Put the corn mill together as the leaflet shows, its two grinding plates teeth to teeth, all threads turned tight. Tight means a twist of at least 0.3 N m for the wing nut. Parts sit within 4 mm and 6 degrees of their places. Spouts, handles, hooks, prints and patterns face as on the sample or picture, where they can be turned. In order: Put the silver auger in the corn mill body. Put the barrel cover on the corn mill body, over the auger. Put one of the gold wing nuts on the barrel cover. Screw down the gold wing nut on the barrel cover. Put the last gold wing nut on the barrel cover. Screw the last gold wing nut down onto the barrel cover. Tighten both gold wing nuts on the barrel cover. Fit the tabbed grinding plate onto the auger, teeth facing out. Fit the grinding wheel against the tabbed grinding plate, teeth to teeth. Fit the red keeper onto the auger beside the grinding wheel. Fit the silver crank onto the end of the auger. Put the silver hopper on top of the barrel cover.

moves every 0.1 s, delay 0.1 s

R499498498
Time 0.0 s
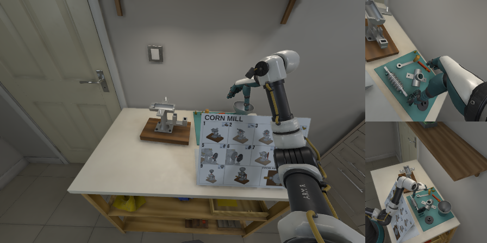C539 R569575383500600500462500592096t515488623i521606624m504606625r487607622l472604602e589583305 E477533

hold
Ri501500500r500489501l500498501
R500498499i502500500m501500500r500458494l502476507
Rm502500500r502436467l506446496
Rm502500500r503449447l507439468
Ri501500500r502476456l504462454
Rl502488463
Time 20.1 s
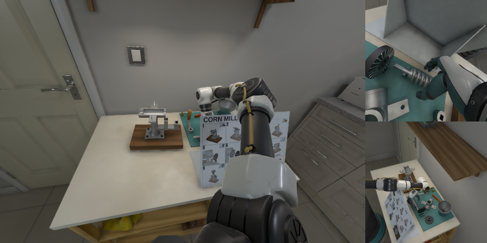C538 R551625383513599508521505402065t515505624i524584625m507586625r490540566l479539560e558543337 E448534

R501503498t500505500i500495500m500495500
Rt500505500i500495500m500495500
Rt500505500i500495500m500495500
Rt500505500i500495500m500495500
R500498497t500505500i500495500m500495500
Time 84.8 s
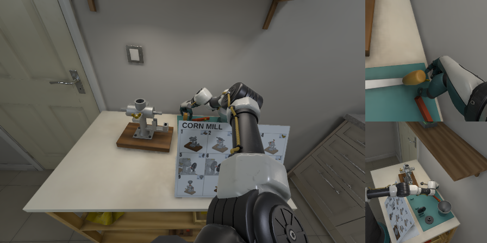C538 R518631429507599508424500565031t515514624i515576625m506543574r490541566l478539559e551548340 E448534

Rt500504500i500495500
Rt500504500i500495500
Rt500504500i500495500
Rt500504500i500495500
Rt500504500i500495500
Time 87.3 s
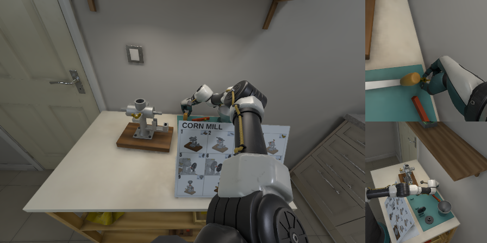C538 R518622429507599508424500565005t515530624i517557625m507544565r490541558l479540552e554545339 E448534

R485464492500496501500
R478465489500493502500
R471466486501491502500
R467466484501490502500t503512497r500501499l500501499
R466467483501490503500
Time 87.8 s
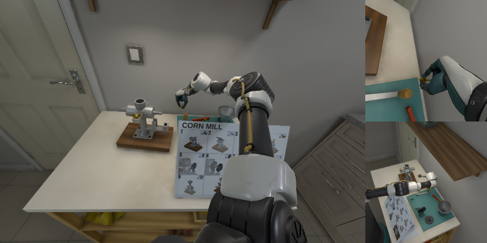C538 R505604424503599510416497555006t515530624i517557625m507545563r490542556l478541551e555537337 E448534

R466469482501490503500
R466470480501489502500
R466470479501489502500
R465470477501488503500
R465472475500488503500
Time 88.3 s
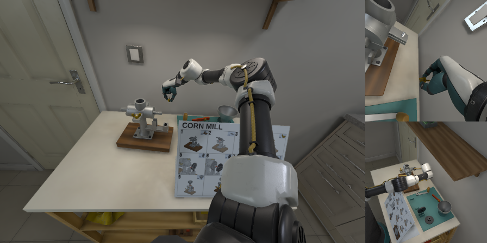C538 R486589415496599512407492536006t516530624i517557625m507545563r490543556l478542550e551528336 E448534

R466474474500489502500
R465476472501489502500
R465480470501488502500
R468484470500489502500
R475489474500492501500
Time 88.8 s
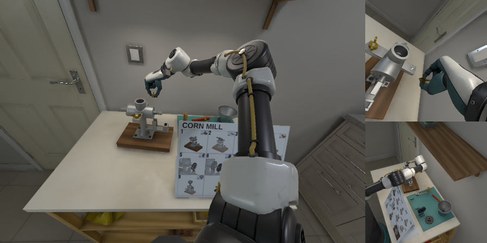C538 R467578400491599511402489516006t516530624i517557625m507545563r490543556l478542550e545519333 E448534

R482492480500494501500
R490495488500496501500
R496497493
hold
R500497498
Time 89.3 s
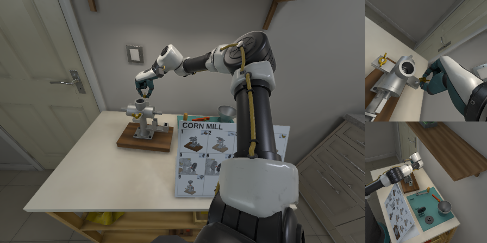C538 R461577395489599511401488509006t516530624i517557625m507545563r490543556l478542550e543516332 E448534

hold
hold
hold
R500498498
hold
R500499499
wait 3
R500498498
R500499498501501499500
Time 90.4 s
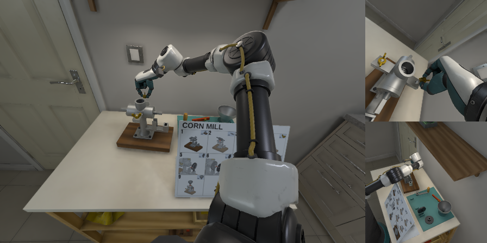C538 R461577395489599511401488510006t516530624i517557625m507545563r490543556l478542550e542516333 E448534

R500501498501502497500
R499502498501503496500
R499503498502503496500
R499503498502502496500
R500503498
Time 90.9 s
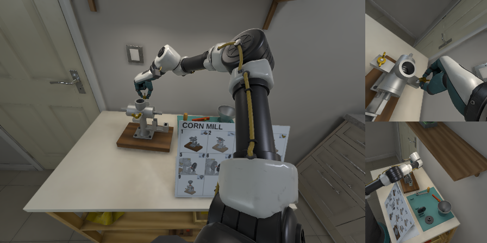C538 R461579395495599513401493514006t516530624i517557625m507545563r490543556l478542550e541515332 E448534

R500503498500501499500
R500503498
R500503498
R500503498
R501503498
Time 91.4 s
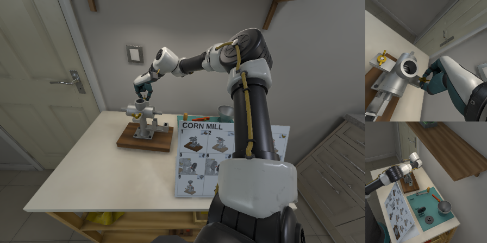C538 R461581395497599513401495515006t516530624i517557625m507545563r490543556l478542550e540516333 E448534

R501503498
R500503498
R500502498
R500501498
hold
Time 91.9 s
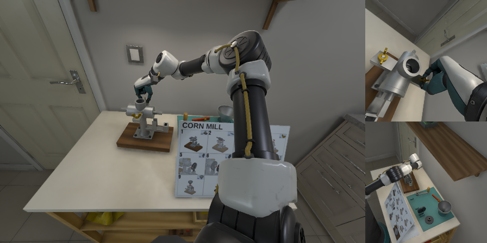C538 R461584395497599513401495515006t516530624i517557625m507545563r490543556l478542550e540517333 E448534

R501499498
hold
R500499498
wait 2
Rt501506498i500495498
Rt500499500i500499500
Rt500498500i500502500
Rt500496500i500504500
Rt500490500i499513500m500500502r500499502l500499501
Rt500486500i499517500m500497504r500497503l501498505
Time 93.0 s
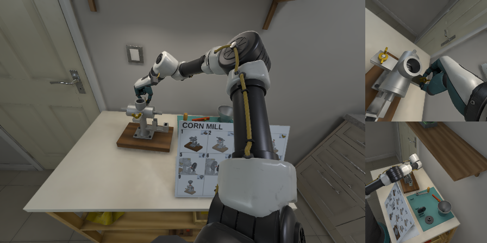C538 R460585395497599513401495515013t515525624i516562626m507545563r490543556l478542551e540517333 E448534

Rt500493500i499513500m500499507r500498506l500499504
Rm500500506r500499504l501498504
Rm500501506l501499504
Rm500500505r500500502l501499504
R502496499r500500502
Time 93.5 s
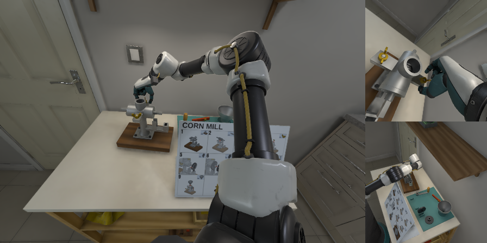C538 R460585395497599513401495515026t516518624i515575626m507543573r490540562l479539557e540517333 E448534

R505493499r500500502
R506492500r500500502l500500501
R506495502r500500502
R506498504r500500502
R508499505
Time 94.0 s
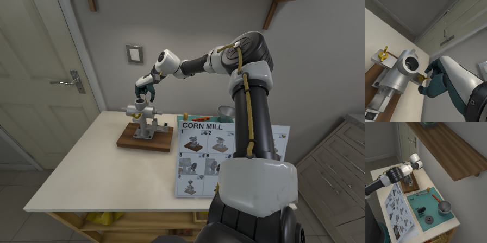C538 R463583396497599513401495515026t516518624i515575626m507543574r490540565l478539559e542517333 E448534

R510499504
R513498503
R514497501
R515498498
R513498495i500496499
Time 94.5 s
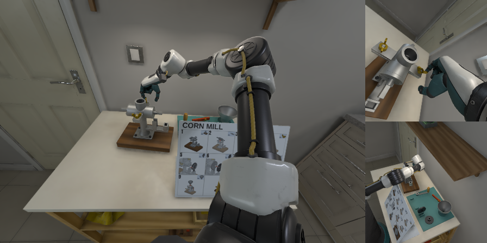C538 R470583399497599513401495515028t516518624i515579626m507543574r490540566l478539559e547520333 E448534

R511498491
R508498488i500494499
R505498485i500494500
R501498484i501494500
R496498484i501494500
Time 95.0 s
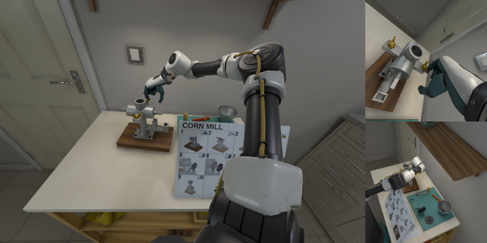C538 R473583394497599514401495515026t515518624i514576625m507543574r490540566l478539559e554521332 E448534

R492499486
R489500489
R488500493i501501500
R487499497i501503501
R487499501i501505501
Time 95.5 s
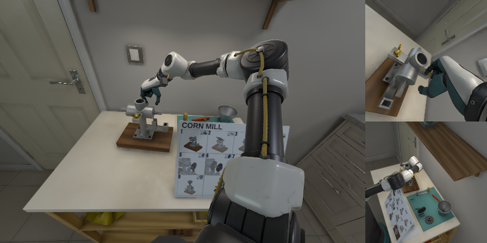C538 R468583390497599513401495515023t515518624i515569625m507543574r490540566l478539559e551518332 E448534

R489498505i500506501
R492498509i500507500
R495498511
R499498512501500500500i499507500
R503498512i498506501
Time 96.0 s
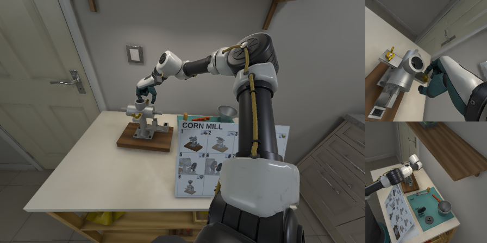C538 R464583395497599513401496514026t516518624i516575625m507543574r490540566l478539559e543517333 E448534

R507498510
R511498507
R513498504i499498500
R514498500
R513498496i499495499
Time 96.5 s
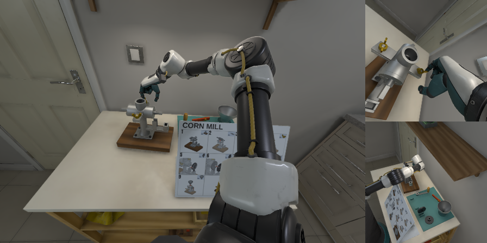C538 R469583399497599514401495514029t515518624i515581626m507543574r490540566l478539559e546520333 E448534

R511498492i500494499
R509498489i500493499
R506498486i501493499
R502498485i501493499
R499498484i502493500
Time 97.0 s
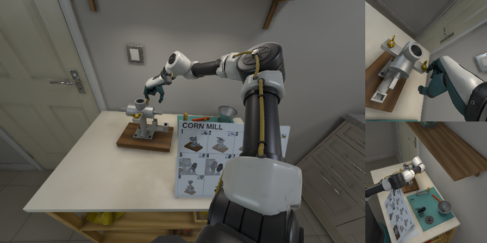C538 R473583394497599514401495515026t515518624i514576625m507543574r490540566l478539559e554521332 E448534

R495498485
R491499487
R488499491i501500500
R487499495
R487499499i501504501
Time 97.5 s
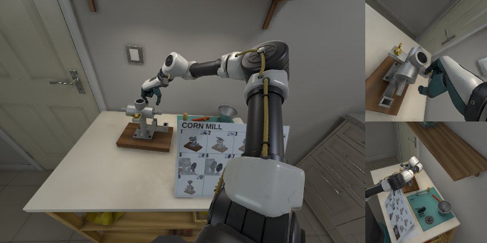C538 R468583390497599514401495515023t515518624i515569624m507543574r490540566l478539559e551519332 E448534

R488499504i500506501
R491499507i500507501
R494499510i499507501
R497498512i499508501
R501498512
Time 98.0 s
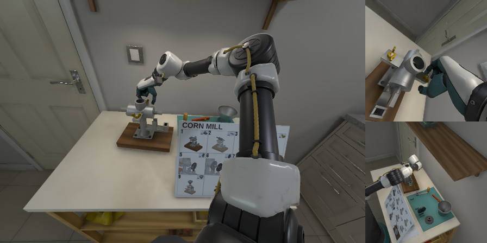C538 R464584394497599513401496514025t516518624i516573626m507543574r490540566l478539559e544517333 E448534

R505498511i499505500
R509498509
R512498506i499500499
R513498503
R513498498i499496499
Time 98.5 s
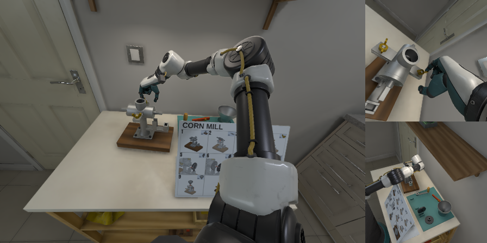C538 R468584399497599514401495514029t515518624i515581626m507543574r490540566l478539559e546519334 E448534

R513498493i499495500
R511498490i499493500
R508497487i500492500
R504498485i501492500
R500498484i502492500
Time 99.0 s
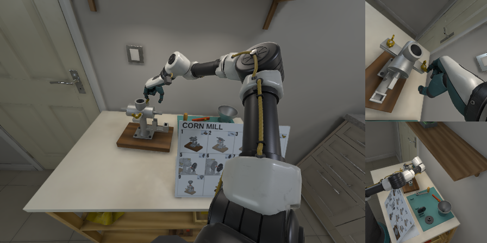C538 R473584395497599514401495515028t515518624i513578625m507543574r490540566l478539559e553521332 E448534

R496498485
R493499486i502495499
R494499490
R498499496i501501500
R501499500
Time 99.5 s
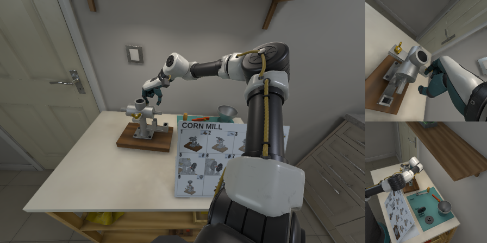C538 R471584390497599514401495515023t515518624i515569624m507543574r490540566l478539559e554520332 E448534

Ri500504501
Ri500505501
Ri500505501
Ri499506501
R499499498i499506500
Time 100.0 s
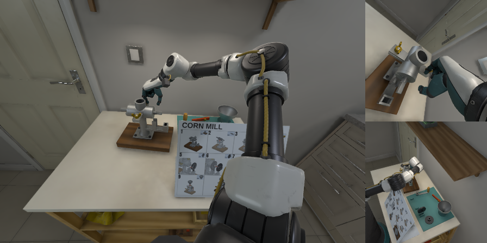C538 R471584391497599514401495514024t515518624i516572626m507543574r490540566l478539559e554520332 E448534

R497498497i499506500
R495498496i499506500
R494498496
R494498497i499505500
R494498497
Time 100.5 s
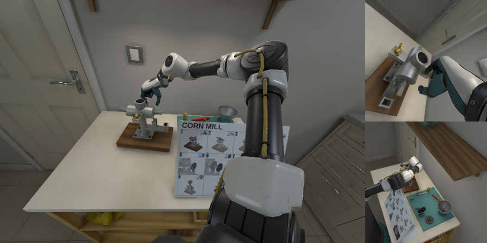C538 R469584390497599514401495514025t516518624i515575625m507543574r490540566l478539559e552519332 E448534

R494498498i500505500
R494498499
R494498500
R495498501
R495498502
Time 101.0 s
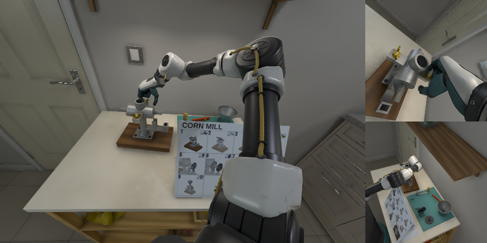C538 R466584390497599514401495514026t515518624i515575625m507543574r490540566l478539559e549518332 E448534

R496498503
R496498503
R497498503
R498498504i499503501
R499498504i499502501
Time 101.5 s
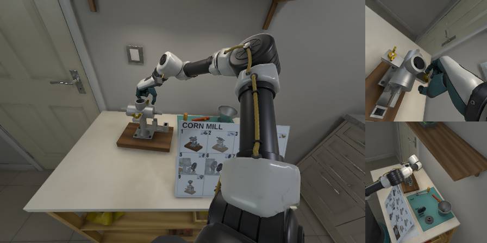C538 R464584393497599514401495514027t515518624i515577625m507543574r490540566l478539559e545517333 E448534

R499498504
R500498504
R501499504i499501500
R501499504
R502498504i499500499
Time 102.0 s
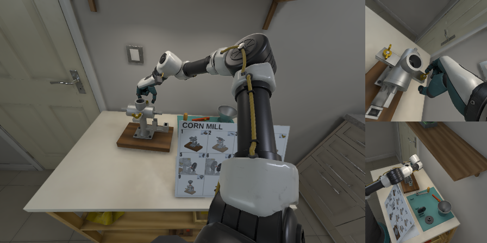C538 R464584395497599514401495514027t515518624i515577626m507543574r490540566l478539559e543518333 E448534

R503498504i500499499
R504498504
R504498503i500498500
R505498502i499497500
R506498501
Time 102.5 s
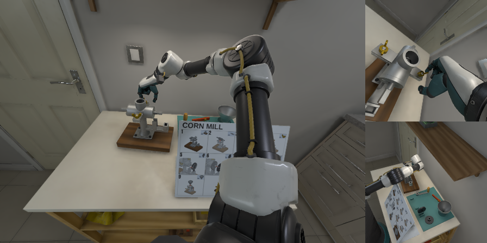C538 R466584398497599514401495514027t515518624i515578625m507543574r490540566l478539559e544519334 E448534

R506498501
R506498501i500495499
R507498500
R507498499i500493499
R507498498
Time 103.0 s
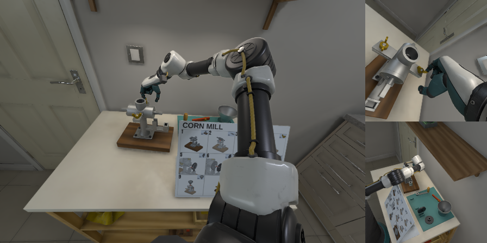C538 R469584399497599514401495514028t515518624i515580625m507543574r490540566l478539559e546520334 E448534

R507498497i500491499
R507498496i500489499
R500498499i501487499
Ri501485499
Ri501486499
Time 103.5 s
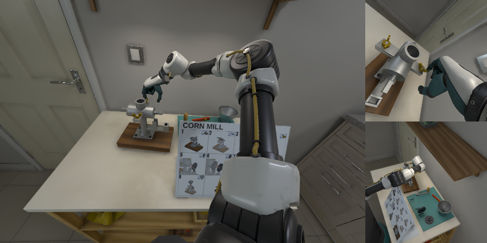C538 R470584399497599514401495514028t515518624i514579625m507543574r490540566l478539559e547520333 E448534

Ri501487499
Ri501487499
Ri501486498
R502498499
R501498499i502486498
R500496498i502486498
R499492498i502486498
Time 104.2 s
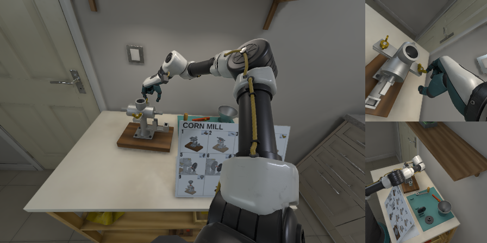C538 R469584399497599514401495514027t515518624i515576626m507543574r490540566l478539559e546520334 E448534

R498488497
R498484496
R499482496
R499486497i500498499
R499492498i499509501
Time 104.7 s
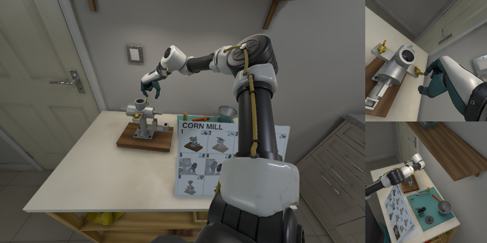C538 R468578399497599514401495514020t515518624i516563624m507543574r490540566l478539559e545517332 E448534

Ri499511501
Ri499509501
hold
hold
Ri500502501
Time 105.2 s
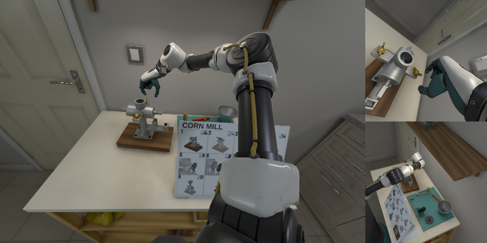C538 R468577399497599514401495514026t516518624i515575625m507543574r490540566l478539559e544517332 E448534

R500497498t499494501i501508502m499501509r500500503l501500501
Rt499483502i503515502m498509530r500499521l502497511
Rt500475500i505524500m498536547r498522548l499507536
Rt500476497i505522497m498558539r496556551l494537547
Ri503515497m499553520r497560533l490564531
Rt500493498m500530503r500544509
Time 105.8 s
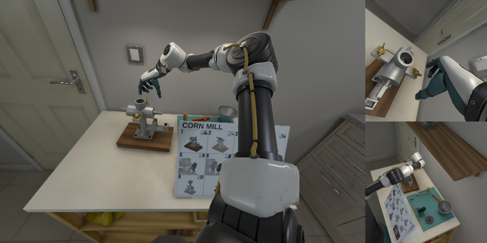C538 R467577399497599514401495514087t515492624i520602625m504586625r487574621l475557605e544517332 E448534

Rm500511500r501520499l497532494
Rr501509499l501511495
Rm500502500l502505497
Rt500504501i500498501m500498500r500499499l502498501
R502496500500499499500t500517502i500488502m500488500r500489499l501490505
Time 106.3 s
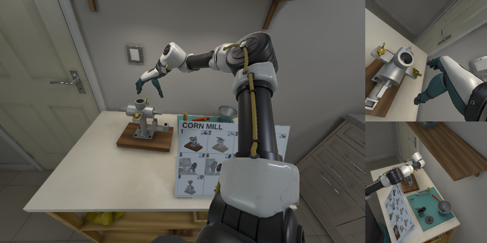C538 R467577399497599514401495514096t515488623i521606624m504606625r488606622l472603603e544517332 E448534

R504492502500498498500t500516501i500488501
R507485506501497497500t500513500i500488500m500489500r500488500l500490504
R510478511501495495500t500509500i500491500m500488500r500487500l500489502
R512474513501493494500t500513500i500489500m500488500r500487500l500490501
R513474513501493494500t500514500i500489500m500488500r500488500l500488500
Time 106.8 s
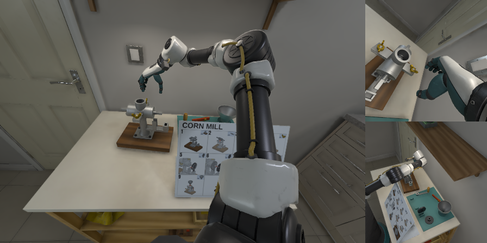C538 R471570403502599514400501508066t515508625i521589626m504588626r488587621l473586609e539516333 E448534

R511478510502494495500t500511500i500490500m500488500r500488500l500488500
R507485506501496497500t500509500i500488500m500488500r500488500l500488500
R504491502501498498500t500509500i500488500m500488500r500488500l500488500
Rt500510500i500487500m500488500r500489500l500495500
Rt501506498i500496499m500497499r500495500l500498500
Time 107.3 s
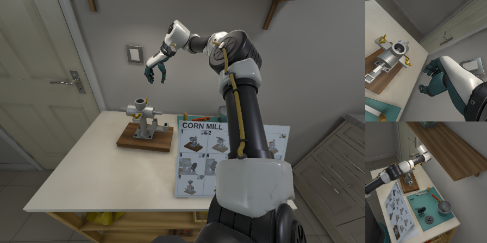C538 R476563408507598517400507500030t515525625i521570626m504569626r488569621l472568609e534516334 E448534

Rt500501500i500497500m500498500r500499500l500499500
Rt500506498i500495499m500497499r500499500l500498500
Rt502521494i500487497m500492498 B503503497
Rt500501500i500499500m500499500 B510511491
Rt501509497i500495498m500497499 B519521483
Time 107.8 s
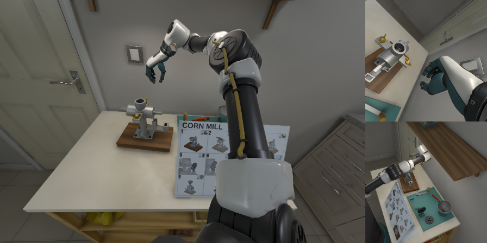C539 R475563408507598517400507500003t516541621i521558624m504561624r488564621l472566609e532516333 E448534

Rt499489503i500505501m500502501 B528529475
Rt499493502i500503501 B535536469
B540541465
B543544463
B543544462
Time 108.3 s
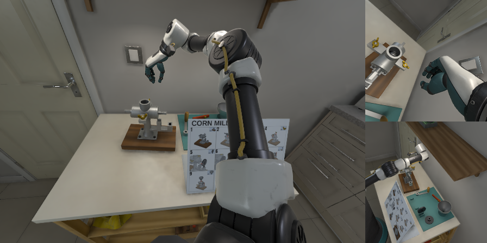C538 R475562408508598517400508500017t515531624i521563625m504563625r488564621l472566609e534516334 E448534

B542542462
B538538466
B532533471
B524525479
B516517486
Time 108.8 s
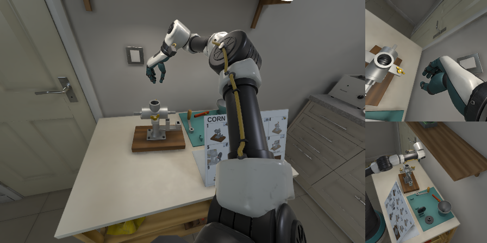C538 R476563408508598517400508500017t515531624i521563625m504563625r488564621l472566609e535517334 E448534

B507507493
B503506495
B507514489
B514527481
B521538473
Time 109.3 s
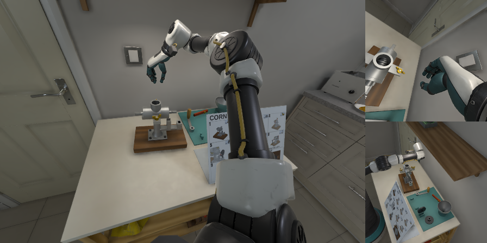C539 R475563407506598516400507500017t515531624i521563625m504563625r488564621l472566609e530516331 E448534

B526546468
B529551463
B531554460
B531554460
B529550463
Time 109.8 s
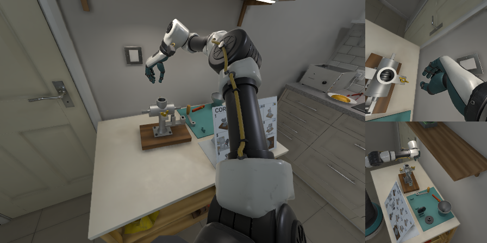C538 R475562408508598517400508500017t515531624i521563625m504563625r488564621l472566609e532517332 E448534

B525545467
B521538472
B515528480
B509516488
hold
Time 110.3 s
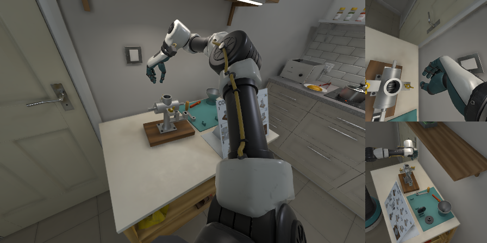C538 R476562408508598517400508500017t515531624i521563625m504563625r488564621l472566609e536517334 E448534

hold
hold
hold
hold
hold
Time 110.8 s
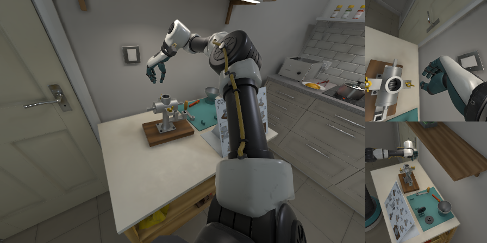C538 R475563408507598517400507500017t515531624i521563625m504563625r488564621l472566609e534516333 E448534

hold
hold
R502501498500499499500
R502505497499498499500
R504511497498496498500
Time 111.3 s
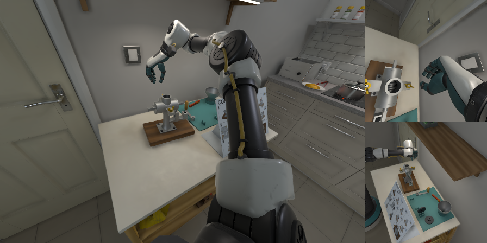C538 R476563408508598517400508499017t515531624i521563625m504563625r488564621l472566609e534517334 E448534

R507516496496495496500
R509520495495494495500
R509522495495493495500
R508520495496494496500
R507515495497496497500
